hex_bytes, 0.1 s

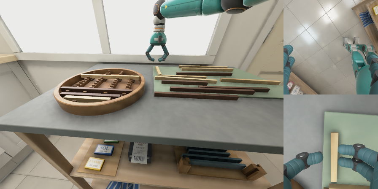R 89 138 589, 0 100 -1, 100 0 4, 23, tips 0 -21 130, 12 19 131, -12 19 131. L -433 -118 -230, 1 100 0, 69 -1 72, 126, tips 0 75 145, 12 -74 147, -12 -74 147. Base. Head -46 33. Camera 195, 0 54 84, 100 0 0

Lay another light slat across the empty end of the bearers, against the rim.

807811806800800800D23800800800800800800800800800800800800800800800000800800800800800800800800800800800800800800
